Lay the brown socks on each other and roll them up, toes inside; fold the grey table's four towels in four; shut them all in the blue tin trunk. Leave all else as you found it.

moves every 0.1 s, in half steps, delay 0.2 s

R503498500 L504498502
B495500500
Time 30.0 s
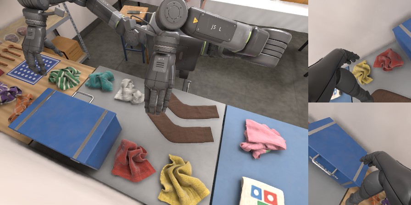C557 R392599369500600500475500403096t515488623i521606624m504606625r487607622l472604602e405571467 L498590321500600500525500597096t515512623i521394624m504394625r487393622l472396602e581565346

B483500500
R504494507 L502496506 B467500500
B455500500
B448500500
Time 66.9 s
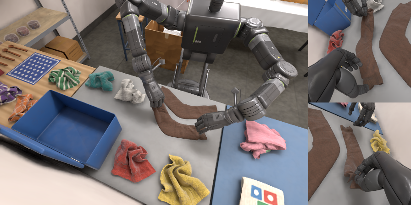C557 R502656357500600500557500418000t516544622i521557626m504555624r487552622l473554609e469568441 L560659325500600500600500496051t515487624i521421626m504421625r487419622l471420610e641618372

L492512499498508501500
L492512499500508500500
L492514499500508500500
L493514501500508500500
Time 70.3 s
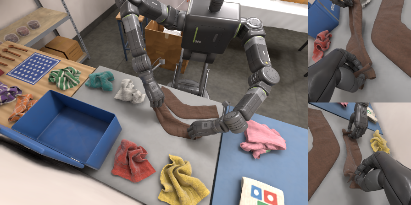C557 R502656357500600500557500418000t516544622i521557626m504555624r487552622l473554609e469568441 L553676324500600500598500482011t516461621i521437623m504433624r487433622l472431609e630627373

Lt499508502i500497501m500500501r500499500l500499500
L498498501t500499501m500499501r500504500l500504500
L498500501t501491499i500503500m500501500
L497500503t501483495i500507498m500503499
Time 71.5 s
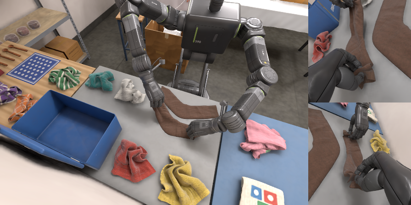C557 R502656357500600500557500418000t516544622i521557626m504555624r487552622l473554609e469568441 L551676324500600500598500482000t516454620i521438624m504439623r487440622l472438609e627627373

Lt502480490m500506498
L500498503i499517494m500507498l500501500
Lr500501500
Lt503479489r500502500l500501500
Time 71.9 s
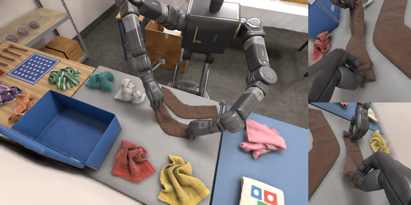C557 R502656357500600500557500418000t516544622i521557626m504555624r487552622l473554609e469568441 L550676325500600500598500482000t516454620i521438625m504440624r487442622l472440609e627627373

Li499518493m500507497l500501500
Ll500501500
Ll500501500
Lm501508497
Li498519493
hold
L501498502
L501492502t503478489r500501500l500501500
R503496503 L503484503e503486497
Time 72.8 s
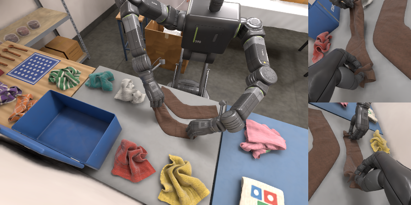C557 R502656357500600500557500418000t516544622i521557626m504555624r487552622l473554609e469568441 L550676325500600500598500482000t516454620i520438625m504441624r487444622l472442609e627627373

L504474505t503478488
R502494506 L504466505t503478488i500520493m500508497
R502496506 L502462506
R504496507 L502460506r500501500l500501500
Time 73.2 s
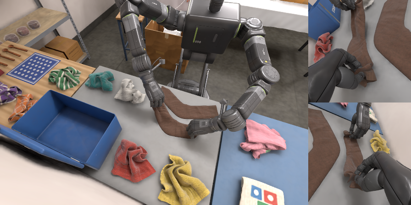C557 R502656358500600500557500418000t516544622i521557626m504555624r487552622l473554609e469567441 L550673325500600500598500482000t516454621i520438625m504441625r487445622l472443609e628625372

R504496507 L505464509500498500500t503477487i500521492m501509496
R506496510 L508466512
R509496516 L514472517500496500500
R511498522 L518476521500494500500
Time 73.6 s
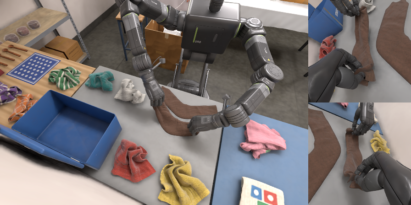C557 R502655359500600500557500418000t516544622i521557626m504555624r487552622l473554609e469566442 L551665326500600500599500483000t517454621i521439626m504442625r487445622l472444609e631621372

R512498526 L522482526500492500500
R514498528 L522484529500490500500
R512498526 L523486530500490500500
R514500528 L523484530500492500500
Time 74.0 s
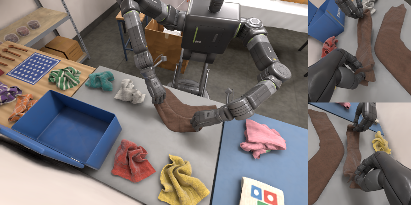C557 R504655363500600500557500418000t516544622i521557626m504555624r487552622l473554609e469565444 L554662330500600500599500487000t517454621i521439626m505442625r487445622l472444609e637620371

R514498528 L522484529500492500500e541490504
R514498528 L522484529501490502500e541488504
R514498528 L523484530500490500500
R514500528 L523484527500492500500
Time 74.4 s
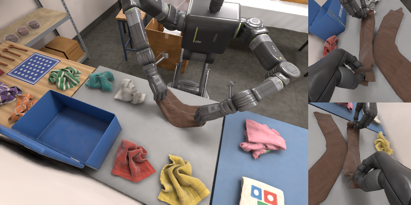C557 R507655368500600500557500418000t516544622i521557626m504555624r487552622l473554609e470562446 L558659336500600500600500494000t517454621i521439626m505442625r487445622l472444609e646620372

R512498524 L519484526500492500500
R510498521 L517488520
R507498515 L512490516500496500500
R505498509 L508494509
